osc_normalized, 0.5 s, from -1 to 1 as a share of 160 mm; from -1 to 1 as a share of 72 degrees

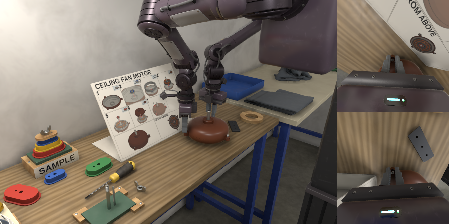R 441 -149 51, 0 0 -100, -98 -17 0, 12. L 442 29 53, 0 0 -100, 65 -76 1, 13. Base. Camera -215 796 577, 64 -65 -41, -71 -70 1

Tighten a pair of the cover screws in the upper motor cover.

[0.026, 0.022, 0.000, -0.004, -0.004, 0.585, 0.99, -0.023, 0.016, -0.004, 0.000, 0.001, 0.576, 1.00, 0.000, 0.000, 0.000]
